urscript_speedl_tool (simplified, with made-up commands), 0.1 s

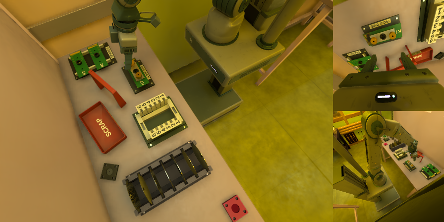R -162 447 386, -25 96 -12, 31 -4 -95, 70. Base. Camera 1440, -3 93 37, 100 4 0

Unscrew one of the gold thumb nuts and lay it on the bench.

speedl(in_tool([0.069, 0.028, 0.084, 0.24, 0.50, 1.68]), a=5)
rq_move(171)
set_base([0.000, 0.000, 0.00])
